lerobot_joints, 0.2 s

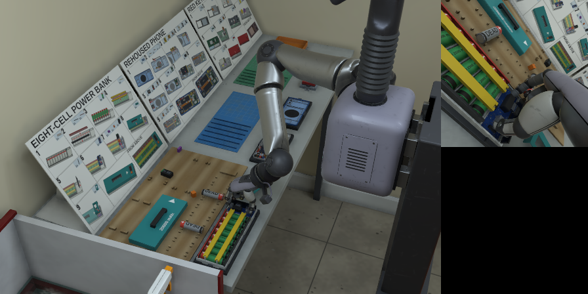R joints 92 20 48 132 28 82 -49, 336 1 25, 0 0 -100, 100 0 0, 27, tips 13 13 104, 13 67 105, 5 38 53, -8 36 47. Torso joints 826. Base. Camera -64 1010 1065, 33 -72 -61, -92 -40 -1
{"j1.pos": 91.6, "j2.pos": 20.1, "j3.pos": 47.9, "j4.pos": 132.4, "j5.pos": 28.4, "j6.pos": 81.6, "j7.pos": -49.0, "grip.pos": 34, "thumb_x.pos": 12.6, "thumb_y.pos": 12.7, "thumb_z.pos": 104.4, "index_x.pos": 12.6, "index_y.pos": 67.1, "index_z.pos": 105.5, "middle_x.pos": 5.1, "middle_y.pos": 37.8, "middle_z.pos": 52.5, "ring_x.pos": -8.5, "ring_y.pos": 36.0, "ring_z.pos": 46.8, "t1.pos": 825.7, "forward.pos": 0.0, "left.pos": 0.0, "turn_left.pos": 0.0}

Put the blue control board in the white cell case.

{"j1.pos": 91.8, "j2.pos": 20.3, "j3.pos": 48.0, "j4.pos": 132.7, "j5.pos": 28.7, "j6.pos": 81.6, "j7.pos": -49.1, "grip.pos": 37, "thumb_x.pos": 12.7, "thumb_y.pos": 11.4, "thumb_z.pos": 104.5, "index_x.pos": 12.7, "index_y.pos": 67.8, "index_z.pos": 105.4, "middle_x.pos": 5.2, "middle_y.pos": 37.8, "middle_z.pos": 52.5, "ring_x.pos": -8.4, "ring_y.pos": 36.0, "ring_z.pos": 46.8, "t1.pos": 825.6, "forward.pos": 0.0, "left.pos": 0.0, "turn_left.pos": 0.0}
